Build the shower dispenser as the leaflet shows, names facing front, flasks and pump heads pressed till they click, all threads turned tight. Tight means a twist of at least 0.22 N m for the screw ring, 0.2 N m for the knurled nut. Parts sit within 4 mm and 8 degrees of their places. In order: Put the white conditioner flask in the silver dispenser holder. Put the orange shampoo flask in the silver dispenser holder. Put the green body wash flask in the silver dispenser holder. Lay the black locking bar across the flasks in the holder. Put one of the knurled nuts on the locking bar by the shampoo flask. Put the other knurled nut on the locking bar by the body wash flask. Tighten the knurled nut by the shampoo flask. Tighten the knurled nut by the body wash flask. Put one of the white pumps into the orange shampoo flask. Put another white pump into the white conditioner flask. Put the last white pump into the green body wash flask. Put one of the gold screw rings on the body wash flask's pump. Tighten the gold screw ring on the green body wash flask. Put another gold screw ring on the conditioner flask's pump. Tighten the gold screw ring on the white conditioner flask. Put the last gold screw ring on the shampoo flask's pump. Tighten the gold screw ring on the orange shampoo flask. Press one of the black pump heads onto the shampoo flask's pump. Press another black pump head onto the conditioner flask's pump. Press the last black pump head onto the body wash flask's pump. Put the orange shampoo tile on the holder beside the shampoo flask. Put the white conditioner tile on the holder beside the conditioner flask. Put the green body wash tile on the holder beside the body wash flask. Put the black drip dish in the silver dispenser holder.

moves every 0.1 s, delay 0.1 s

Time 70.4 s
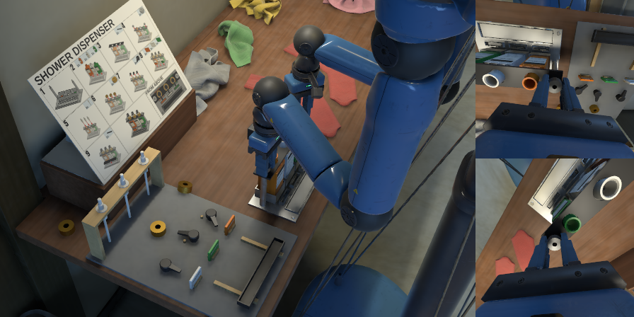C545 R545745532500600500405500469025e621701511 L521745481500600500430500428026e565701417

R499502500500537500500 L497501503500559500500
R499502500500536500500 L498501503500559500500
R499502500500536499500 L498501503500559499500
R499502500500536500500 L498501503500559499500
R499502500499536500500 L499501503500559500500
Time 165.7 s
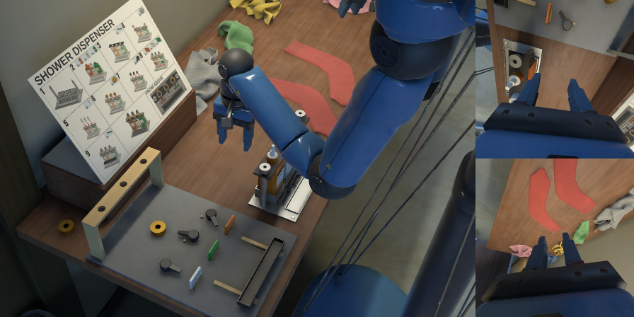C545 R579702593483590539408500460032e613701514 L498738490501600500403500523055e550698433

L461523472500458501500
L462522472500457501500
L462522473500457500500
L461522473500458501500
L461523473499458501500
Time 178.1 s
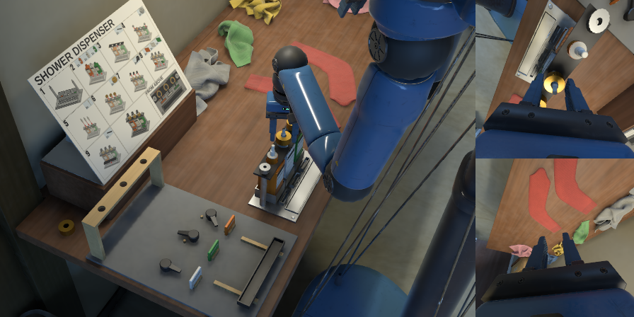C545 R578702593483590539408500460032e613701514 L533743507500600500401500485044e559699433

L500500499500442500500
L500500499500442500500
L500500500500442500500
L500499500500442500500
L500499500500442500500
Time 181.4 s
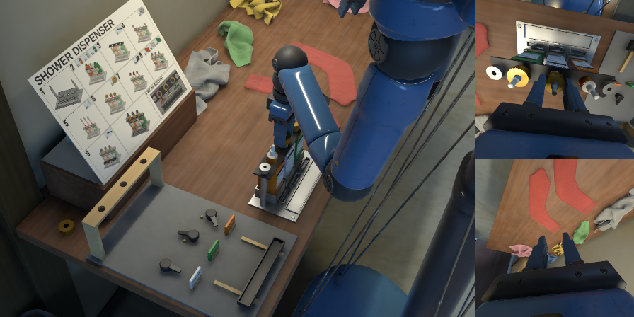C545 R578702593483590539408500460032e613701514 L533742507500600500435500424037e559699433

L500500500500558500500
L500500500500558500500
L499499501500559500500
L500500500501558500500
L500500500501558500500
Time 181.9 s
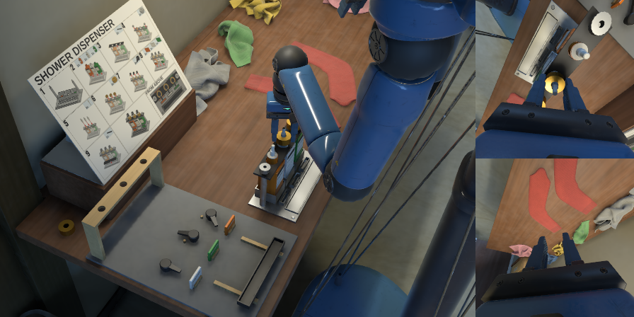C545 R579702593483590539408500460032e613701514 L533743507500600500403500525037e559699433

L500500500500558500500
L500500501500558500500
L500500501500558500500
L500500500500558500500
L500500500500558500500
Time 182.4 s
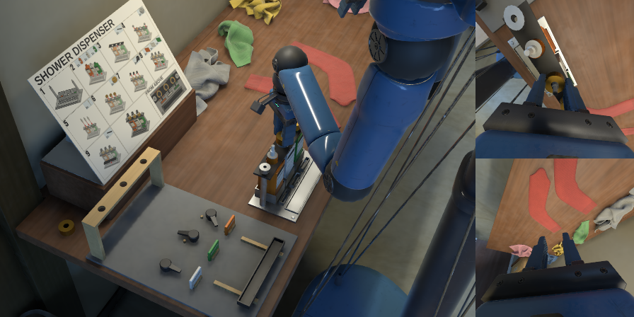C545 R579702593483590539408500460032e613701514 L533743507500600500480500598037e559699433

L500499501500558500500
L500499500501558500500
L500499501501558500500
L500500500500554500510
L500500500500534500508
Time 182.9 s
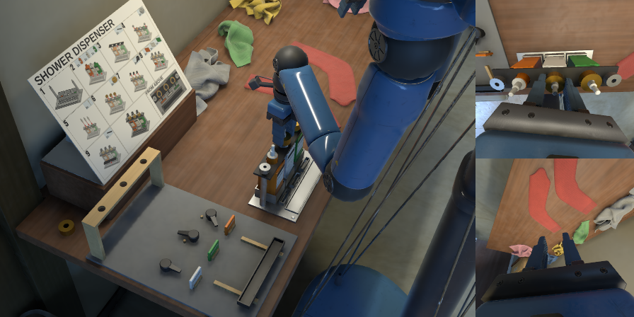C545 R579702593483590539408500460032e613701514 L533743507500600500577500564037e559699433

L500500500500512500500
hold
hold
hold
hold
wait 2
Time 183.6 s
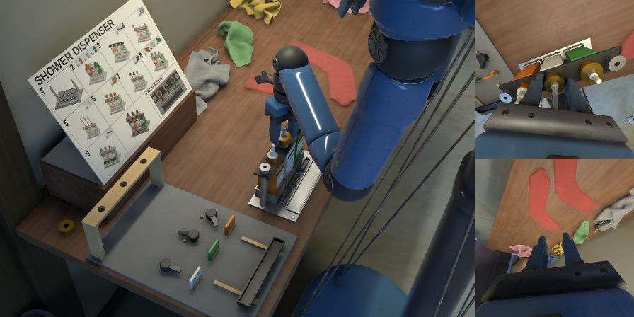C545 R579702593483590539408500460032e613701514 L533743507500600500583500555045e559699433

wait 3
L500500500500476500500
L500500500500452500500
L500500500500445500500
L500499500500444500500
L500499499500443500500
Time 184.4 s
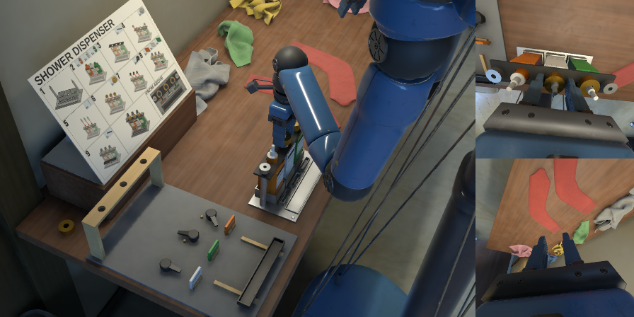C545 R579702593483590539408500460032e613701514 L533743507500600500530500595045e559699433

L500500499500443500500
L500500500500444500500
L500499500500444500500
L500499500500444500500
L500500500500444500500
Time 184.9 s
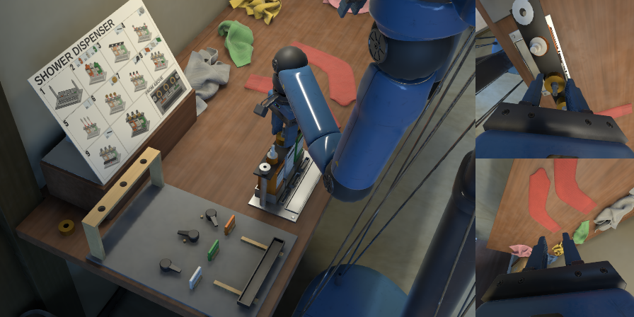C545 R578702593483590539408500460032e613701514 L533743507500600500430500571045e559699433

L500500500499444500500
L501499500499444500500
L501499500500444500500
L500500500500444500500
L500500500500443500500
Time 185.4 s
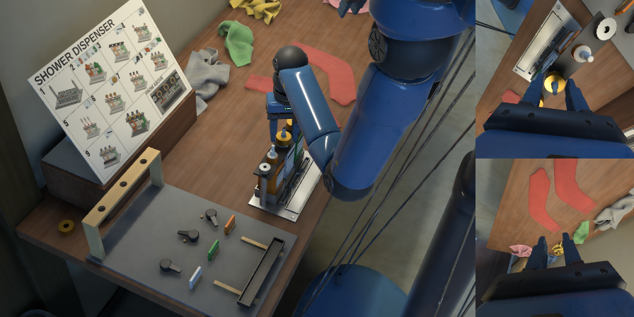C545 R578702593483590539408500460032e613701514 L533743507500600500404500472045e559699433

L500499500500443500500
L500499500500444500500
L500500500500444500500
L500500500500444500500
L500500500500444500500
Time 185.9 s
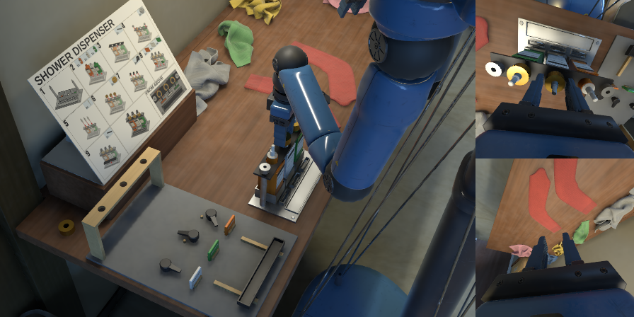C545 R578702593483590539408500460032e613701514 L533743507500600500480500402045e559699433

L500499500500444500500
L500499499499444500500
L500499500500444500500
L500500500500444501500
L500500500500444500500
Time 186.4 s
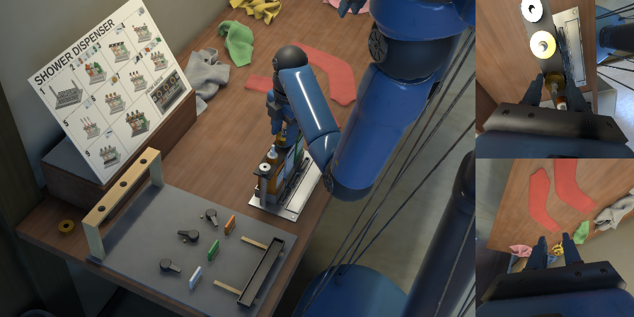C545 R578702593483590539408500460032e613701514 L533742507500600500577500436045e559699433

L500499500500447500460
L500499500500467500460
L500500500500489500460
hold
hold
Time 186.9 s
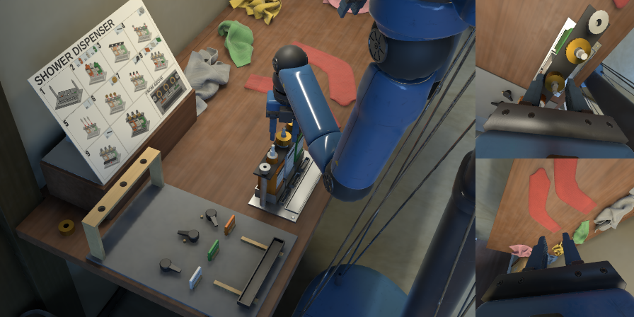C545 R578702593483590539408500460032e613701514 L533742507500600500600500492040e559699433

L500499500500500500490
L500499500500500500490
L500499500500500500490
hold
hold
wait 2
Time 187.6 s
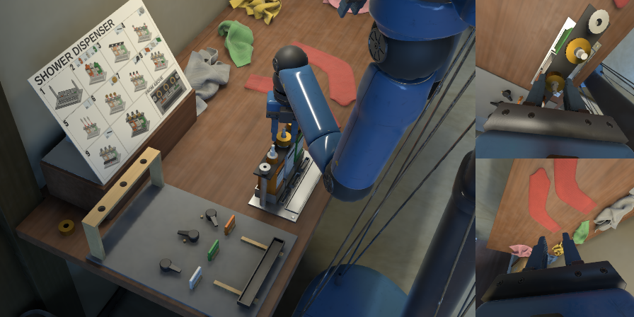C545 R578702593483590539408500460032e613701514 L533742507500600500600500492037e559699433

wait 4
L500498500500523500500
L500499500500547500500
L499499500500554500500
L499499500500554500500
L499499500500554500500
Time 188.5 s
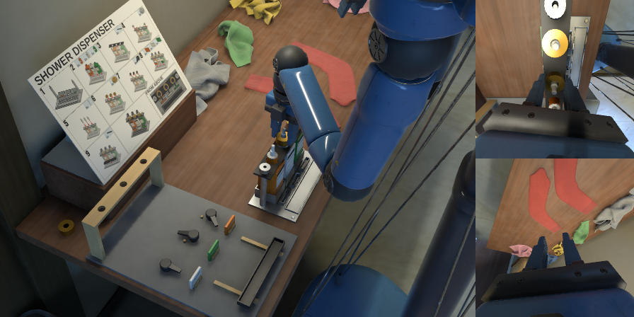C545 R579702593483590539408500460032e613701514 L533742507500600500566499425038e559699433

L499499500501554500500
L500500500501554500500
L500500500500554500500
L500500500500554500500
L500500501500554500500
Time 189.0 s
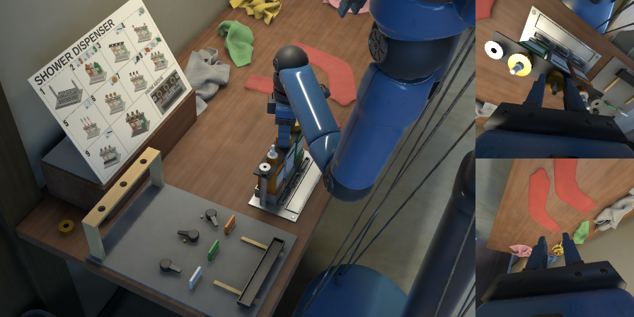C545 R578702593483590539408500460032e613701514 L533742507500600500470500405037e559699433

L500500501500554500500
L500500501500555500500
L499499501500554499500
L500499500500554499500
L500499501501554500500
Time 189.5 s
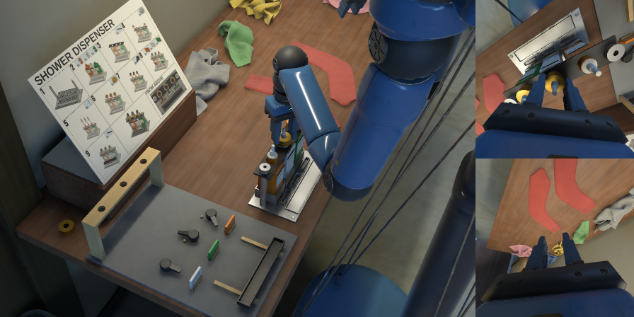C545 R579702593483590539408500460032e613701514 L533743507500600499402500478037e559699433

L500499501501554499500
L500499501501554499500
L500499501501555499500
L500499501500554499500
L500499501500554499500
